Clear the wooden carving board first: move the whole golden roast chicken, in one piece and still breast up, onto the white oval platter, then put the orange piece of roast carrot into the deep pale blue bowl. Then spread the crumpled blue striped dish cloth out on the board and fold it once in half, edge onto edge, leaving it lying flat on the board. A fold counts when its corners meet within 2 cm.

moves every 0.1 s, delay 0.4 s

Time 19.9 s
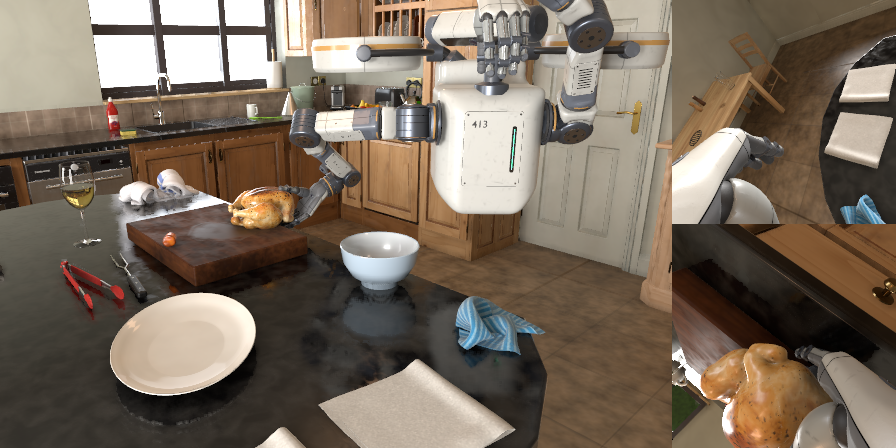C518 R456602626414479454473596506096t502507625i524633608m504607625r486603622l469612597e479548600 L561509485500600501509499600096t515512623i521394624m504394625r487393622l472396602e621491531

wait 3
R499497500m501489502e500496500 L499496500e499497500
R499491500r500488502e500490500 L499490500e499490500
R499487500t503528499m501487502e500486500 L499486500e500486500
R499488500t502523499m501483502r500483503e500488500 L501489500e501488500
R500492500t500520499
Rt497519498
Rt496519498m503480503r502482503
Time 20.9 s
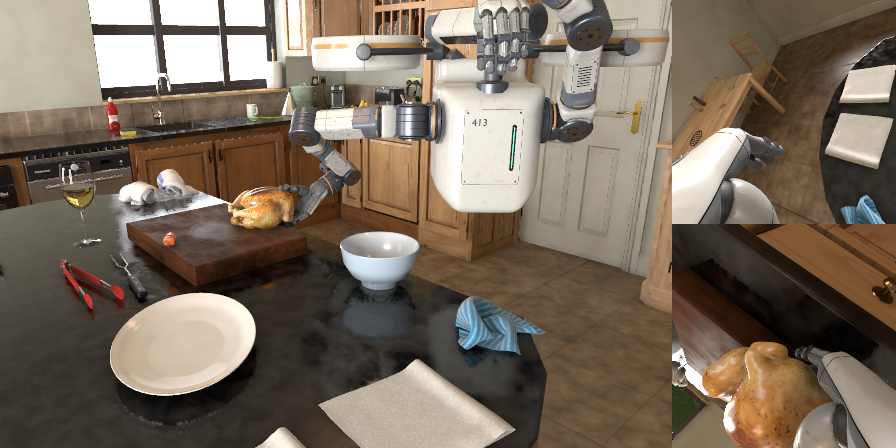C518 R456599626413480454475596507095t503513626i524633608m504613624r485608621l469612597e479544600 L560505485500600501509499600096t515512623i521394624m504394625r487393622l472396602e620487531

Rt495519498
Rm503481503
Rt496519498m503481503r502481503
Rm503481503
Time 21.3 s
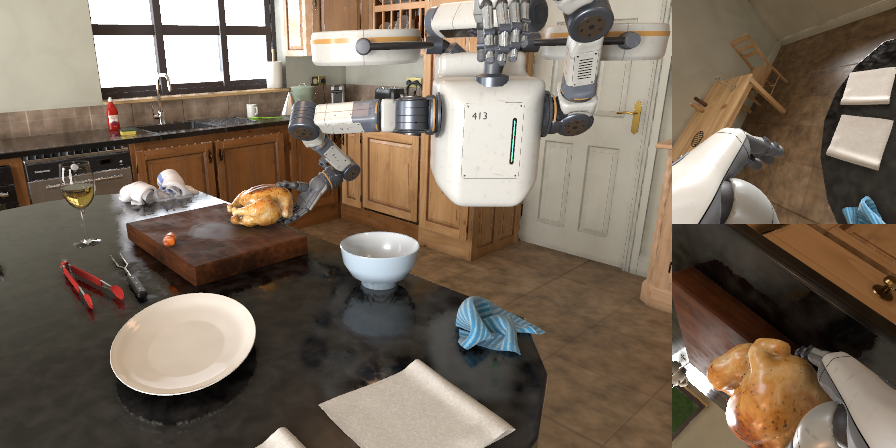C518 R456598627413481454475597507095t505513626i524633608m503614624r484608621l469612597e479543599 L561504485500600501509499600096t515512623i521394624m504394625r487393622l472396602e621486531

R500497500 L501498500
R500491500t497518498r501481503e501494501 L501493500e500493500
R500484499t496518498e501486502 L501486500e501485499
R500480499m503481503e501481502 L501482499e501481499
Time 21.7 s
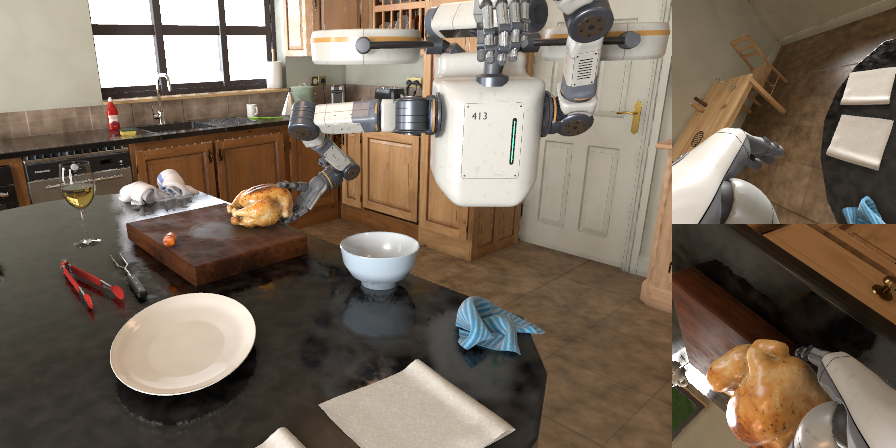C518 R456598627413481454476597507095t503513626i524633608m504614624r485608620l469612597e479543599 L561504485500600501509499600096t515512623i521394624m504394625r487393622l472396602e621486531

R501482500e501484502 L502485499e501484499
R501489500t498518498r501484503e501491502 L501492500e501491500
Rt500517498r501487502 L501498500
Rr501488502
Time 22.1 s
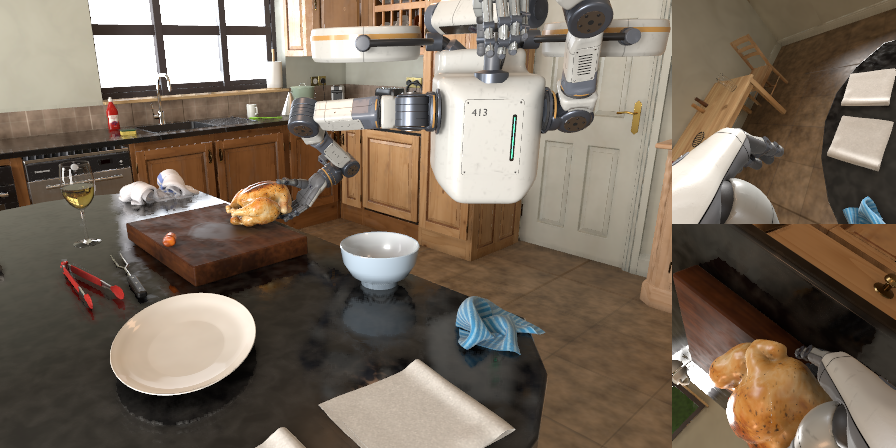C518 R456594626413481454475597507094t502514626i524633608m504614624r486607621l469612597e479537599 L561499485500600500509500600096t515512623i521394624m504394625r487393622l472396602e620481531

Rm503481503
hold
Rt498517498
R500501500m502481503r500488502e500504500 L501503500e500504500
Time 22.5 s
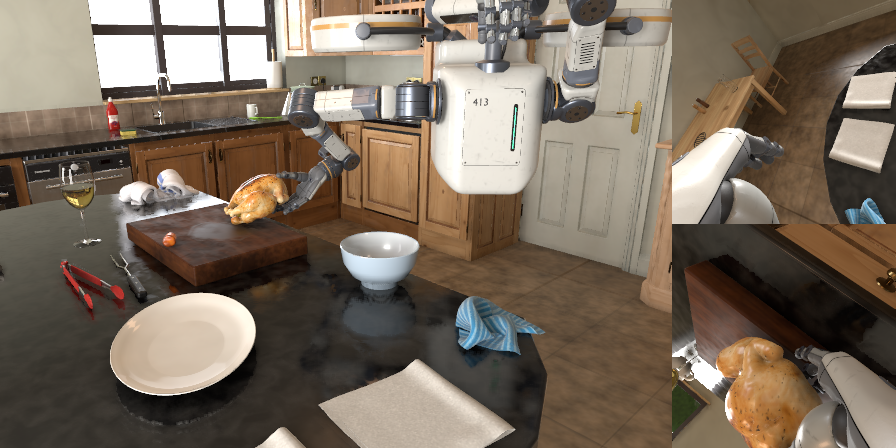C518 R456590627413481454475597507092t501516626i524633608m505613624r486603621l469612597e479535600 L561496485500600501509499600096t515512623i521394624m504394625r487393622l472396602e621479531

R500509500r500489502e500511500 L501511500e500511500
R500517499t499518498e500519500 L501519499e500518500
R499522499t500519498m501484502r501491502e500522500 L500523500e501521499
R499522500t502518498e500521500 L499522500e501521499
R500518500t504514499m500488501e500519499 L500518500e499520501
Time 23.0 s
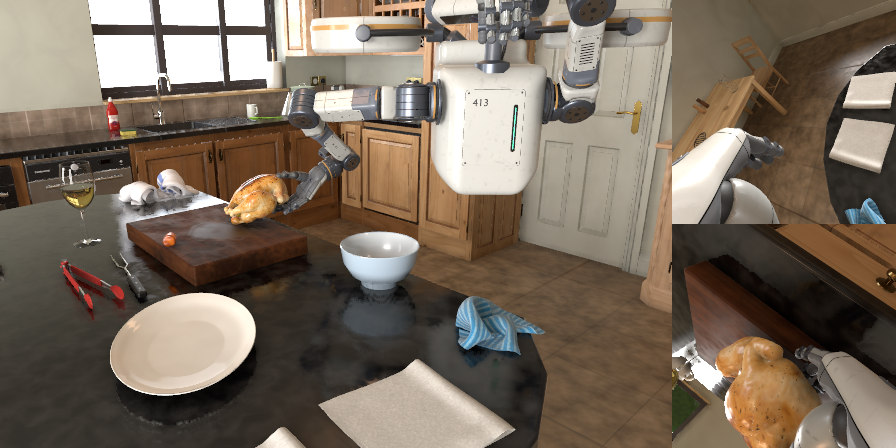C518 R456591627414480454475597506092t501516625i524633608m506612625r486603622l469612597e479537600 L561498485500600500509500600096t515512623i521394624m504394625r487393622l472396602e621481531

R500510500t505513499r501490501e499513497 L501510500e497514502
Rm499490501
Rt505511499
Rr502493501
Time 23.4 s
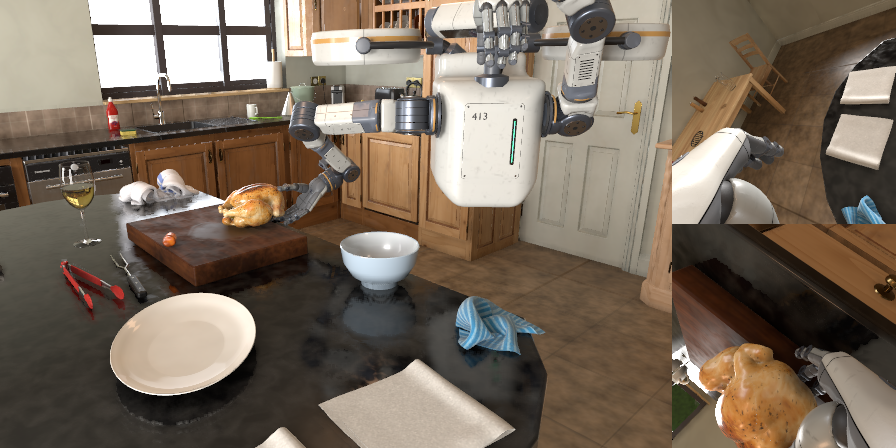C518 R456601626414479454474596506083t497522624i524633608m507607626r486602622l469612597e480546600 L561507485500600501509499600096t515512623i521394624m504394625r487393622l472396602e621490530

Rm499490501
hold
Rt504510500r501493501
Rt507512500m497494501r501498500
